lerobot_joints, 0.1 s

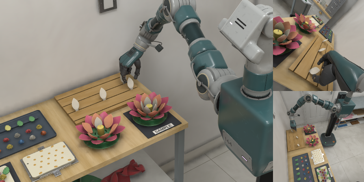R joints 17 116 -101 67 37 60 53, 129 -713 70, 4 -5 -100, 99 16 3, 22, tips 15 21 124, 15 72 125, 7 43 74, -10 41 66, -21 39 59. Torso joints 663. Base. Camera 659 681 1035, -30 -76 -57, -91 40 -5
{"j1.pos": 17.3, "j2.pos": 115.7, "j3.pos": -101.4, "j4.pos": 67.4, "j5.pos": 36.8, "j6.pos": 60.3, "j7.pos": 52.9, "grip.pos": 23, "thumb_x.pos": 15.0, "thumb_y.pos": 20.9, "thumb_z.pos": 124.4, "index_x.pos": 15.1, "index_y.pos": 72.4, "index_z.pos": 125.4, "middle_x.pos": 6.5, "middle_y.pos": 43.5, "middle_z.pos": 73.9, "ring_x.pos": -9.9, "ring_y.pos": 40.5, "ring_z.pos": 66.3, "little_x.pos": -20.8, "little_y.pos": 39.0, "little_z.pos": 59.2, "t1.pos": 663.3, "forward.pos": 0.0, "left.pos": 0.0, "turn_left.pos": 0.0}

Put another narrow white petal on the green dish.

{"j1.pos": 18.0, "j2.pos": 113.7, "j3.pos": -102.3, "j4.pos": 66.3, "j5.pos": 37.3, "j6.pos": 59.5, "j7.pos": 52.1, "grip.pos": 23, "thumb_x.pos": 15.1, "thumb_y.pos": 20.4, "thumb_z.pos": 124.3, "index_x.pos": 15.0, "index_y.pos": 72.5, "index_z.pos": 125.4, "middle_x.pos": 6.5, "middle_y.pos": 43.6, "middle_z.pos": 74.8, "ring_x.pos": -10.0, "ring_y.pos": 40.6, "ring_z.pos": 66.5, "little_x.pos": -20.5, "little_y.pos": 38.9, "little_z.pos": 59.0, "t1.pos": 663.4, "forward.pos": 0.0, "left.pos": 0.0, "turn_left.pos": 0.0}
